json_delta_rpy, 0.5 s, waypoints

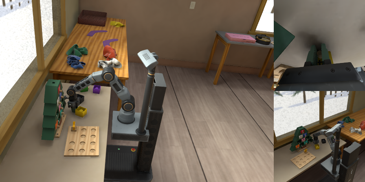R 501 7 18, -15 7 -99, -42 -91 0, 15. Base. Camera 221 1678 1261, -11 -85 -51, -99 5 13

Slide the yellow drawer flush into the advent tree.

{"arm": {"position": {"x": 0.0, "y": 0.3, "z": 15.5}, "rotation": {"roll": 0.5, "pitch": 0.7, "yaw": -6.3}, "grip": 0.00}, "base": {"forward": 0.1, "left": 0.0, "turn_left": 0.0}}
